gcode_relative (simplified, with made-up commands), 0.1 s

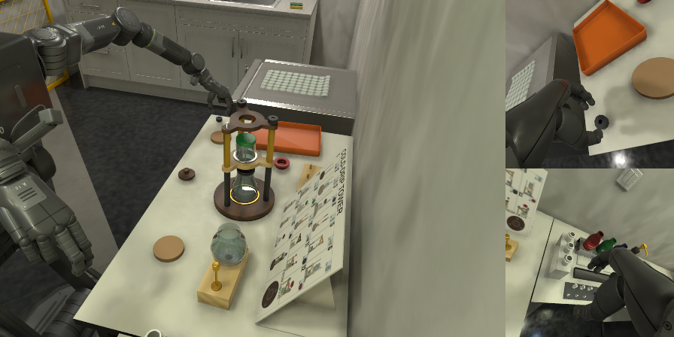R 398 -267 343, 0 0 -100, 94 -34 0, 69, tips 16 5 124, 21 90 125, 4 89 125, -10 40 66, -21 39 60. L 319 739 50, 0 0 -100, -98 -20 0, 44, tips 15 -17 124, 24 -76 125, 6 -76 126, -10 -40 66, -22 -39 60. Base. Camera 754 -564 803, -17 78 -61, 97 24 4

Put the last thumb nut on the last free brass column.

T1 G91 G1 X0.0 Y0.0 Z0.0 A0.0 B0.0 C0.0 S69.3
T2 G91 G1 X0.0 Y-0.1 Z-4.9 A0.0 B0.0 C0.0 S43.5
